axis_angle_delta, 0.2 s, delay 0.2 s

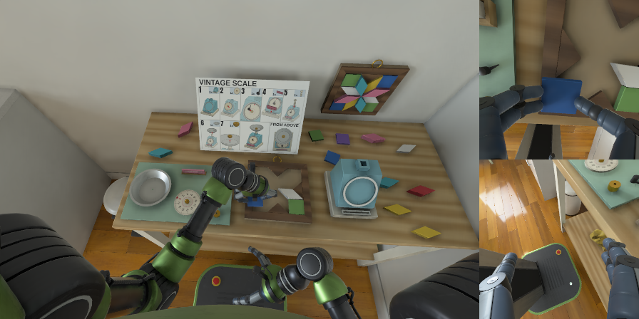R 152 -12 851, 18 64 -75, 95 -30 -2, 126, tips 0 -75 146, 12 74 147, -12 74 147. L 396 -27 861, 6 -5 -100, 5 -100 6, 41, tips 0 29 129, 12 -29 131, -12 -29 131. Base. Camera 99 4 1621, 51 4 -86, 7 -100 0

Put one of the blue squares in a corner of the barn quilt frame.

right position: 0.0 0.0 0.0
left position: -0.6 -1.9 -1.9; rotation: 0.43 0.69 -0.58 4.8; gripper: 2.7; thumb: 0.0 -1.0 -0.4; index: 0.0 0.9 -0.3; middle: 0.0 0.7 -0.3
base: 0.0 0.0 0.0
